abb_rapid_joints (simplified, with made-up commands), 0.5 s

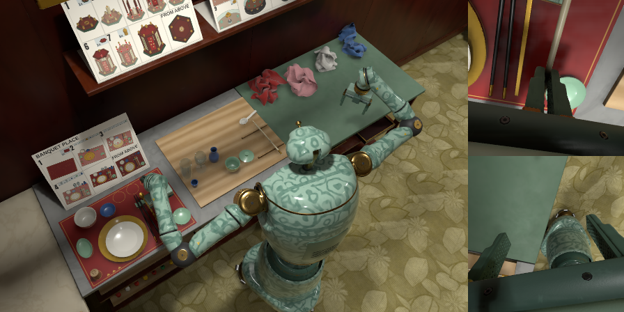R joints 131 80 -85 112 -138 153 -159, 413 -415 233, 2 0 -100, -76 -66 -1, 99. L joints 136 115 -105 117 133 -133 66, 311 556 90, 5 1 -100, 25 -97 0, 6. Torso joints 197. Base. Camera -455 572 1627, 49 -22 -84, -36 -93 3
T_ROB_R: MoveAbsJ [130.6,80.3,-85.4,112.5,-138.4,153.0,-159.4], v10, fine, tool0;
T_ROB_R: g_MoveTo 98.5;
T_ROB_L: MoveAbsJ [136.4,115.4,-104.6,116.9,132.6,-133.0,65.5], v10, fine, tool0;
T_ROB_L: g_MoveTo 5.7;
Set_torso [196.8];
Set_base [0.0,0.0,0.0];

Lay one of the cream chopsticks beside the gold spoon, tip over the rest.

T_ROB_R: MoveAbsJ [130.7,80.2,-85.4,112.5,-138.5,153.1,-159.5], v10, fine, tool0;
T_ROB_L: MoveAbsJ [140.7,120.7,-112.9,114.7,121.3,-126.1,54.9], v150, fine, tool0;
T_ROB_L: g_MoveTo 0.5;
